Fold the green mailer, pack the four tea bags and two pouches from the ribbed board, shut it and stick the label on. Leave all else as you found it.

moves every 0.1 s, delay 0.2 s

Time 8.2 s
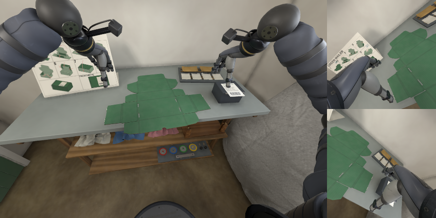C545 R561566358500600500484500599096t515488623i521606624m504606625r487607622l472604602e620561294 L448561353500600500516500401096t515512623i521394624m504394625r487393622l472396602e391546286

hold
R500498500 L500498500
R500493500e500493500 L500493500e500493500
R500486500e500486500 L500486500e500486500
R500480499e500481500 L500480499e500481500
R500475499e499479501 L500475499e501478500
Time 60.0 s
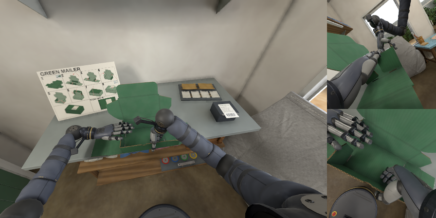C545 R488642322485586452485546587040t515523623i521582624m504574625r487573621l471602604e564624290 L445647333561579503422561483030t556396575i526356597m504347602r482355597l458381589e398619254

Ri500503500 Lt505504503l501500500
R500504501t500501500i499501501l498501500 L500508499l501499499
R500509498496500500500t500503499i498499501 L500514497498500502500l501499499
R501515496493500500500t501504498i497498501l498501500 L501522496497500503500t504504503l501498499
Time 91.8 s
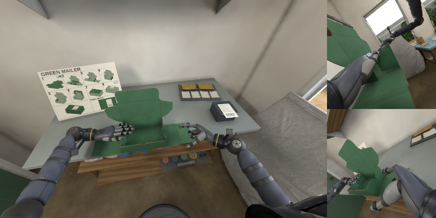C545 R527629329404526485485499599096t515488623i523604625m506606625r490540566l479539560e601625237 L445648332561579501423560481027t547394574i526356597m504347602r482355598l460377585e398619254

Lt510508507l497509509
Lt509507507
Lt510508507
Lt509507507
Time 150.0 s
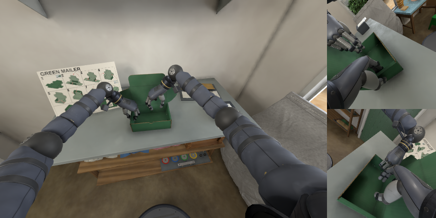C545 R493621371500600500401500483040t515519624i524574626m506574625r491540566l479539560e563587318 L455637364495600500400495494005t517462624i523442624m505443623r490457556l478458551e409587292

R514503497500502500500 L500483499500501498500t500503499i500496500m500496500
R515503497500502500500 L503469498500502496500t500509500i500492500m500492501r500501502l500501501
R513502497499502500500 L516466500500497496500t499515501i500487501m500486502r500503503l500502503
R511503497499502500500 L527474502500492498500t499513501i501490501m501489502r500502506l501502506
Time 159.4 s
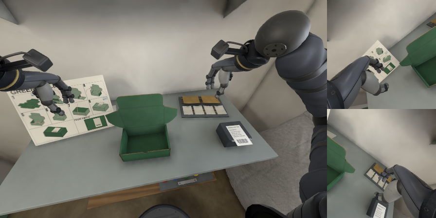C545 R547566336499600500485500599040t516519625i524574626m506574625r491540566l479539560e617563297 L424566316500600500516500401040t515481624i524426625m506426625r490460566l479461560e368558256

Rt500474498i498525497m498526500r497545553l497524545
Rt501481498m498521499r498561540l492558539
Ri499509498r499548514l493562515
Rt500496499r500527500
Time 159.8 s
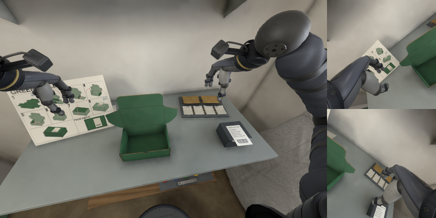C545 R547566336500600500485500599090t515494624i522601625m505599627r488566617l478550599e617563297 L424566316500600500516500401040t515481624i524426625m506426625r490460566l479461560e369558256

Rr500513498l500513495
Rl500504498
Rl500502499
hold
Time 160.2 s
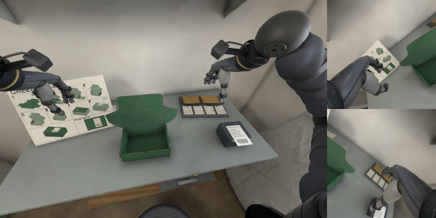C545 R547566336500600500485500599096t515488623i521606624m504606626r487606622l472603603e617563297 L424566316500600500516500401040t515481624i524426625m506426625r490460566l479461560e369558256

hold
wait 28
R498515513500501500500t500510502i500490502m500495500r500495500l500496502e504500496
R497530526500502500500t500517502i500483502m500488500r500488500l500491505e504504495
R497538533500503500500t500516501r500488500
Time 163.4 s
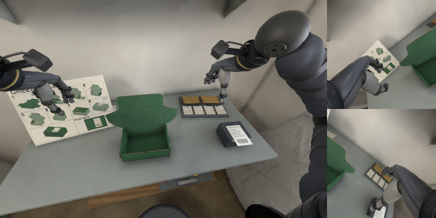C545 R547569338500600500485500599096t515490623i521603625m504605626r487606622l472603603e618562297 L424566316500600500516500401040t515481624i524426625m506426625r490460566l479461560e369558256

R497539535501503500500t500511500i500490500m500489500r500488500l501494503
R496540535501503500500t500510500i500491500m500489500r500488500l501492503
R496539534501503500500t500513500i500491500m500488500r500488500l501491502
R496539534501503500500t500511500i500490500m500488500r500488500l500490501
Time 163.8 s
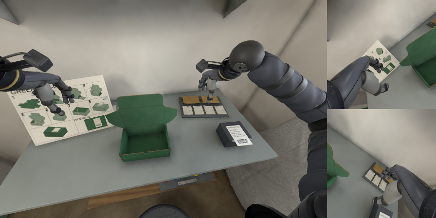C545 R546585353500600500489500599064t515508625i521585626m504589626r487589622l472593608e616569297 L424566316500600500516500401040t515481624i524426625m506426625r490460566l479461560e368558255

R496540534501503500500t500499500i500500499m500496500r500494500l500492500
R496540534501503500500t500507499i500495499m500497499r500493500l500492500
R496540534501503500500t500501500m500496500r500497500l500497500
R496539535501503500500t500503500m500495500r500497500l500497500
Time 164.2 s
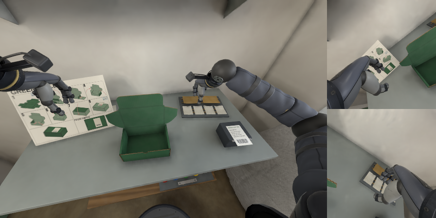C545 R544602367500600500493500600048t515516625i521579625m504580625r487578622l473580609e611576300 L424566316500600500516500401040t515481624i524426625m506426625r490460566l479461560e369558256

R496540534501503500500t500505499i500498500m500498500
R496541532501503500500t501518496i500492499m500496499
R496542529501502500500t500505499i500498500m500498499l500499500
R497542519t500494501i500502500m500499500
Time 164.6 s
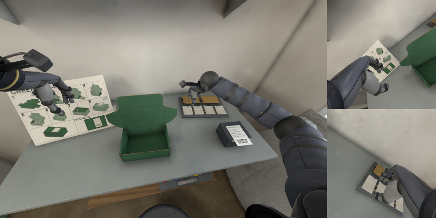C545 R543620382500600500498500600033t515525623i521572625m504575625r487575622l473578609e603584304 L424566316500600500516500401040t515481624i524426625m506426625r490460566l479461560e369558256

R499539509501501500500i500504501
R500525503
hold
R499500500
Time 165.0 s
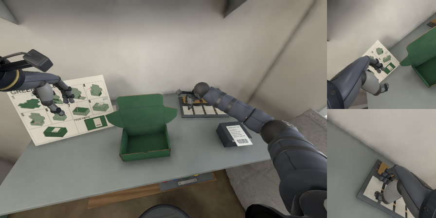C545 R542635387500600501499499600039t515520624i521574625m504574625r487575622l473577609e599590304 L424566316500600500516500401040t515481624i524426625m506426625r490460566l479461560e369558255

hold
R500501498t500501500i500499500r500497500l500498500
R500505492502501500500t500506499i500497499m500499500
R500510485504502500500t500502500i500498500m500498500r500498500l500498500
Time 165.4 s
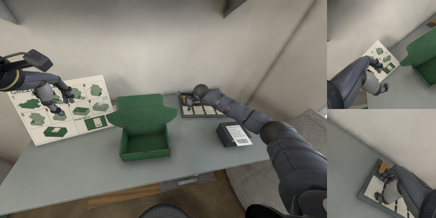C545 R542635387500600501499499600039t515520624i521574626m504574625r487574622l473576609e599590304 L424566316500600500516500401040t515481624i524426625m506426625r490460566l479461560e369558256

R500513484504503500500t500506499i500497499
R499514488t500499500i500500501
R500514493501501500500i500501500
R500514497t500497501
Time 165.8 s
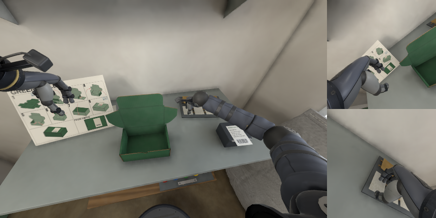C545 R541640382500600506502494600032t515525624i521571625m504572625r487572622l473575609e601593300 L424566316500600500516500401040t515481624i524426625m506426625r490460566l479461560e368558256

R500509500
hold
hold
hold
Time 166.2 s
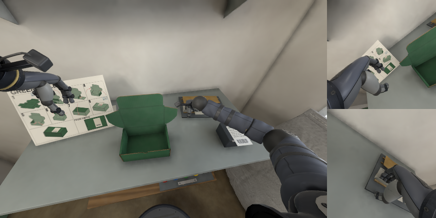C545 R541644381500600507503493600035t515522625i521572625m504572625r487572622l473575609e601595299 L424566316500600500516500401040t515481624i524426625m506426625r490460566l479461560e369558256

Ri500500501
Rt500505500i500497501m499496501r500496500l500496500
R500501502501500500500t500506500i500496500m500495500r500495500l500495500
R500501505502500500500i500494500m500495500r500495500l500495500
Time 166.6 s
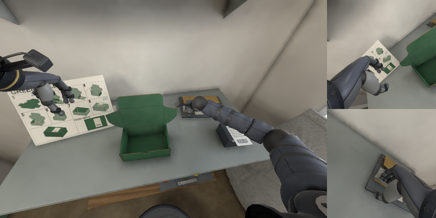C545 R541644381500600507503493600034t515522625i521571626m504572625r487572622l472574609e602595299 L424566316500600500516500401040t515481624i524426625m506426625r490460566l479461560e369558256

R501502505502500500500t500501500i500494500m500494500r500495500l500495500
R501502505502500500500i500494500m500494500r500495500l500495500
R501502505502500500500t500504499i500493500m500494500r500495500l500495500
R501503505501500500500i500493499m500494499r500495500l500495500
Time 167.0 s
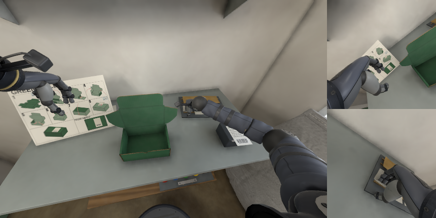C545 R542644383500600509503491600030t515519625i521564626m504565626r487565622l472567609e601595300 L424566316500600500516500401040t515481624i524426625m506426625r490460566l479461560e369558256

R501502506491500500500i500493499m500494499r500495500l500495500
R501501508481500500500t500507499i500493499m500494499r500494500l500495500
R501499507483500500500t500506499i500499500m500494500r500494500l500495500
R500499504490500500500m500496500r500494500l500495500e491491511
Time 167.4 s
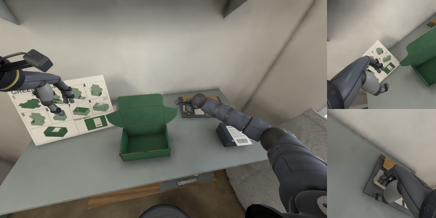C545 R542643385500600497503503600020t515522625i521557625m504559625r487559622l472560609e597593303 L424566316500600500516500401040t515481624i524426625m506426625r490460566l479461560e368558256

R500499502m500496500r500494500l500495500
Ri500502500m500495500r500494500l501494500
Rm500495500r500494499l501494500
R500499500m500494499l500495500
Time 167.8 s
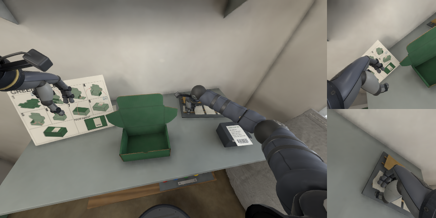C545 R542643386500599488503512599017t515523624i521558625m504555626r487551622l472554609e595591306 L424566316500600500516500401040t515481624i524426625m506426625r490460566l479461560e369558256

R500496500m500493499
R501493499t500507499i500499500m500497498r500501500l500501500
R501490499501500500500t501513498i500496499m500497498
R500488500502500500500t501518497i500492498m501497498r500501500l500501500
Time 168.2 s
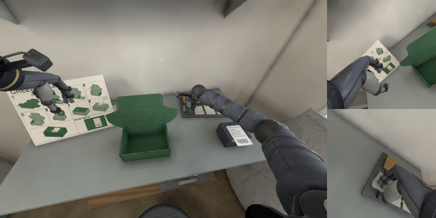C545 R542641385500599488503512599014t515525624i521558625m504550626r487548621l472549609e595590306 L424566316500600500516500401040t515481624i524426625m506426625r490460566l479461560e369558256

R499481502504500500500t501514497i500493498m501496499r500499500l500499500
R500472502506500500500t501509498i500495499m500496499r500498500l500498500
R500463503507500500500t500508498i499495499m500495499
R500461503508500500500i499494498m500495498
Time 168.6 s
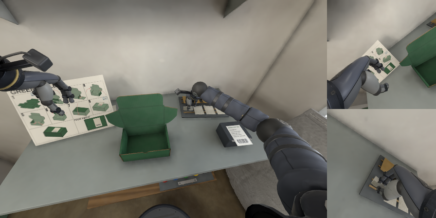C545 R542633386500600494503506600000t516538622i521553624m504548625r487548622l472550609e597588306 L424566316500600500516500401040t515481624i524426625m506426625r490460566l479461560e369558255

R500475501t500508497i499493498
Rt500509497
R500500501500500500500i500493498
hold
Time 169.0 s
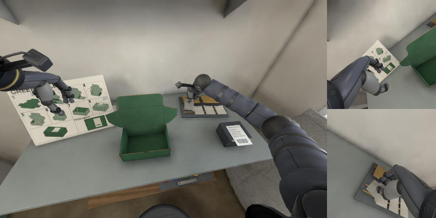C545 R542622387500600501503499600000t516537623i520553625m504547625r487547622l472549609e599585306 L424566316500600500516500401040t515481624i524426625m506426625r490460566l479461560e369558256

R500500500t501510497i500493497
hold
hold
hold
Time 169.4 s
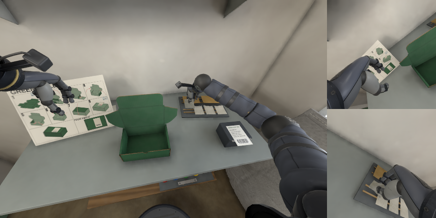C545 R542622387500600501503499600000t516538623i521553625m504547625r487547622l472549609e599585306 L424566316500600500516500401040t515481624i524426625m506426625r490460566l479461560e369558256

hold
hold
hold
hold
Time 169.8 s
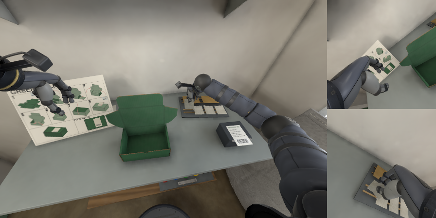C545 R542622387500600501503499600000t516538623i521553625m504547625r487547622l472549609e599585306 L424566316500600500516500401040t515481624i524426625m506426625r490460566l479461560e369558256

hold
hold
hold
R497497481500499500500
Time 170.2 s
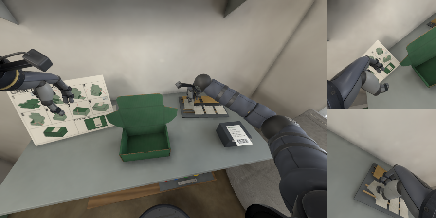C545 R542622387500600501503499600000t516538623i521553625m504547625r487547622l472549609e599585306 L424566316500600500516500401040t515481624i524426625m506426625r490460566l479461560e369558256

R494493461500497500500e519498487
R493491450500497500500e522497485
R493491447500497500500e521497485
R492492446499496500500
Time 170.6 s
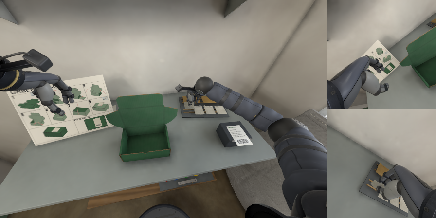C545 R540620374500600501500499600000t516538623i521553625m504547625r487547622l472549609e605585302 L424566316500600500516500401040t515481624i524426625m506426625r490460566l479461560e369558256

R491491446499496500500
R489491447499495500500
R485490448499494500500
R478489452499493500500
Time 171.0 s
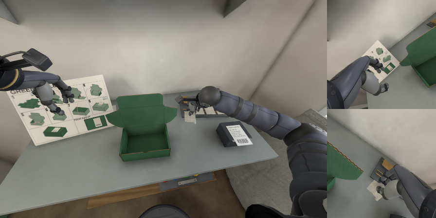C545 R536616351500600501494499600000t516538623i521553625m504547625r487547622l472549609e612584296 L424566316500600500516500401040t515481624i524426625m506426625r490460566l479461560e369558256

R470488457499492500500
R461489465499492500500e471505522
R454492473499494500500e459507529
R449496482499496500500e448510530
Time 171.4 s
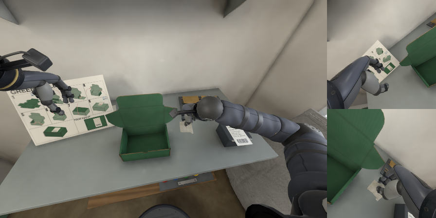C545 R523612333500600501483499599000t516538623i521553625m504547625r487547622l472549609e605586301 L424566316500600500516500401040t515481624i524426625m506426625r490460566l479461560e368558256

R447499488e442508528
R446501492499500500500e443493528
R447503494500501500500e448481526
R453514496500502500500e455491516
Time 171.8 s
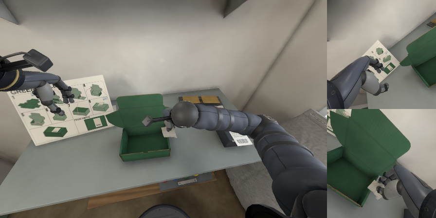C545 R501611327500600500480500598000t516538623i521553625m504547625r487547622l472549609e582587314 L424566316500600500516500401040t515481624i524426625m506426625r490460566l479461560e369558256

R462527497e465509504
R479541498e484519495
R494549500e501522490
R501551500e508522489
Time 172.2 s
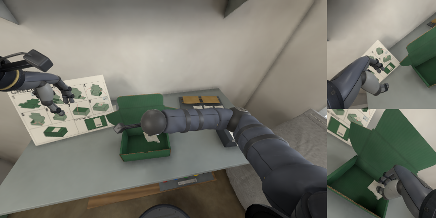C545 R485622325501600500482501598000t516538623i521553625m504547625r487547622l472549609e568589317 L424566316500600500516500401040t515481624i524426625m506426625r490460566l479461560e369558256

R502545500e507519490
R500526500
R500508500
hold
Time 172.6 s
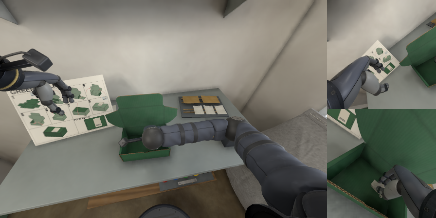C545 R484639325500600500481500598000t516538623i521552625m504547625r487547622l472549609e569596313 L424566316500600500516500401040t515481624i524426625m506426625r490460566l479461560e369558256

hold
hold
R500500500
R500503500t500507498i499495499m500499499r500502500l500502500
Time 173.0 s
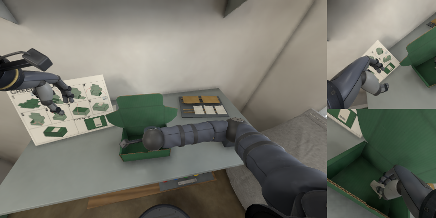C545 R485639325500600500481500598000t516538623i521552625m504547625r487547622l472549609e569596313 L424566316500600500516500401040t515481624i524426625m506426625r490460566l479461560e369558256

R500509500t499497500i500506501m500510501r500508500l498509501
R500510500t499486501i500518501m500522501r498526502l499521501
Rt499481502i500524501m500525501r499524501l500524500
Rt499485501i500516500m500517500r501516499l502517499
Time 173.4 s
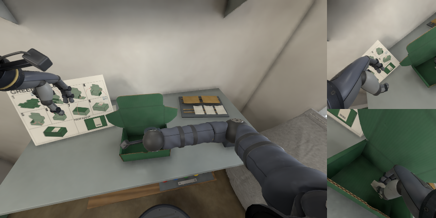C545 R485642325500600500481500598008t516534623i521559626m504557626r487558622l470559611e570597312 L424566316500600500516500401040t515481624i524426625m506426625r490460566l479461560e369558256

Rt500493500m500508499r502506498l501509499
Rl501503499
hold
R500493500
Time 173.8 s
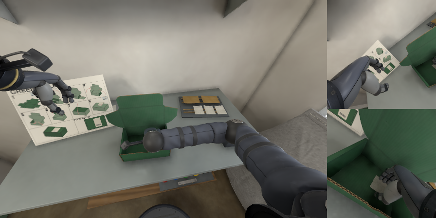C545 R485643325500600500481500598039t515520624i521575626m504574625r488574621l472576609e570597312 L424566316500600500516500401040t515481624i524426625m506426625r490460566l479461560e369558256

R500482500
R502469499
R504459498e500482509
R514457498e510478509
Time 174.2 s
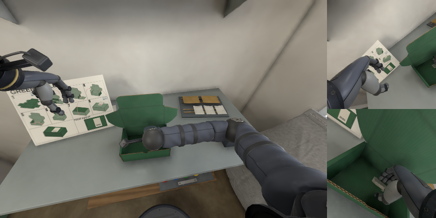C545 R485635325500600500481500598039t515520624i521575626m504574625r488575621l473576609e569595314 L424566316500600500516500401040t515481624i524426625m506426625r490460566l479461560e369558256

R530462499
R543473500500499500500
R551485503500498500500
R555494507
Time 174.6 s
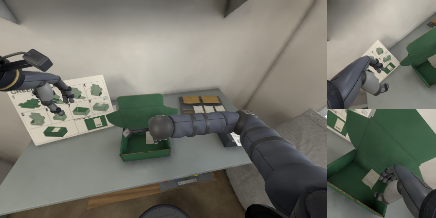C545 R496619325500600500481500598039t515520624i521575626m504574625r488575621l473576609e580587315 L424566316500600500516500401040t515481624i524426625m506426625r490460566l479461560e369558256

R555497510e561484473
R553499514500501500500e557481469
R551500519500503500500
R548502526500505500500
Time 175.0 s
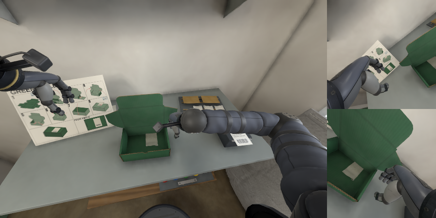C545 R520617329500600500480500598039t515520624i521575626m504574625r488575621l473576609e605580303 L424566316500600500516500401040t515481624i524426625m506426625r490460566l479461560e368558256

R544504534500506500500
R538506539500506499500
R533507544500506499500
R528506547501505500500
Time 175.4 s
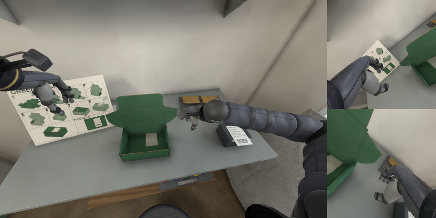C545 R539619343500600500488500599039t515520624i521575626m504574625r488575621l473576609e619575292 L424566316500600500516500401040t515481624i524426625m506426625r490460566l479461560e368558256

R524506549501504500500e498498503
R522506551501503500500e494498508
R521506551501503500500
R521508550501503500500
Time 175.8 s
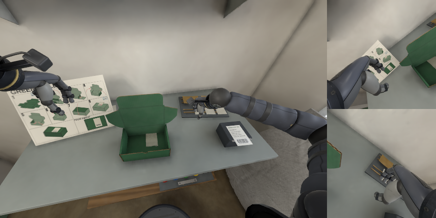C545 R550622364500600500494500600039t515520624i521575626m504574625r488575621l473576609e618575293 L424566316500600500516500401040t515481624i524426625m506426625r490460566l479461560e369558256

R520510550501503500500
R516518542501502500500
R509531526
R504531511500501500500
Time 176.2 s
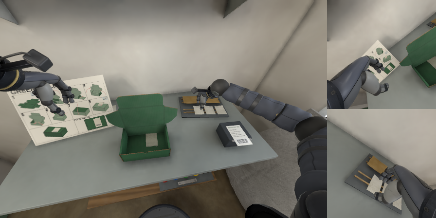C545 R559627385500600501498499600039t515520624i521575626m504574625r488575621l473576609e613577298 L424566316500600500516500401040t515481624i524426625m506426625r490460566l479461560e369558256

R500516503
hold
hold
hold
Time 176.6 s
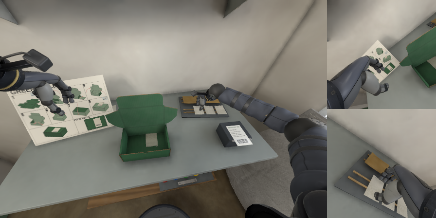C545 R560635388500600500499500600039t515520624i521575626m504574625r488575621l473576609e610580299 L424566316500600500516500401040t515481624i524426625m506426625r490460566l479461560e369558256

R500506491502501500500t500502500i500498499r500497500l500497500
R499511484504502500500t500507499i500495499m500499500
R500513483504502500500t500502500i500498500m501500500
R499513487503502500500t500506499i500497500m500498500e506502493
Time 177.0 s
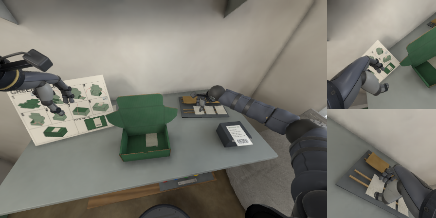C545 R560637384500600503501497600036t515522624i521572625m504574625r488572621l472574609e613581296 L424566316500600500516500401040t515481624i524426625m506426625r490460566l479461560e369558255

R500515493t500500501i499500500m500499500
R500514498t500505500i500497500m500498500
R499509499500500500500t500497500i500501500
Rt500497500
